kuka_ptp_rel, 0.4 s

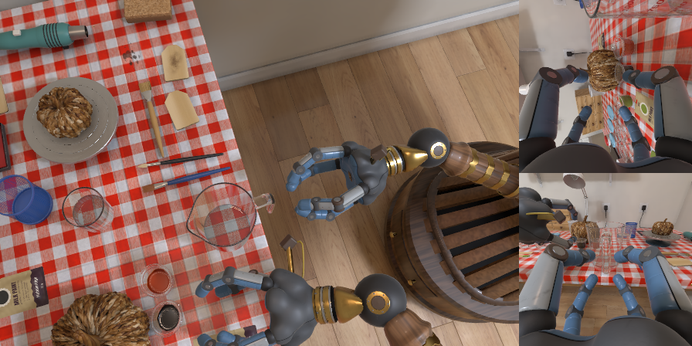R joints 74 -37 -60 131 32 -39 75, 688 -165 88, 100 5 -3, 2 -71 -71, 55, tips 0 -39 178, 35 0 178, 0 35 178, -35 0 178. L joints 32 77 -98 101 5 -59 129, 904 8 123, 92 -20 -34, -39 -64 -66, 91, tips 0 55 179, 55 0 179, 0 -55 179, -55 0 179. Torso joints 162. Camera 850 26 970, -11 -28 -96, -96 29 2

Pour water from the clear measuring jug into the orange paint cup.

R: PTP_REL {A1 6.09, A2 1.96, A3 -6.37, A4 -4.24, A5 -1.92, A6 0.79, A7 1.45}
R: GRIP(61.8)
R: SET_thumb({thumb_x 0.0, thumb_y -2.0, thumb_z 1.0})
R: SET_index({index_x 4.0, index_y 0.0, index_z 1.0})
R: SET_middle({middle_x 0.0, middle_y 4.0, middle_z 1.0})
R: SET_ring({ring_x -4.0, ring_y 0.0, ring_z 1.0})
L: PTP_REL {A1 -0.01, A2 0.03, A3 0.05, A4 -0.03, A5 0.04, A6 0.02, A7 -0.04}
L: GRIP(90.8)
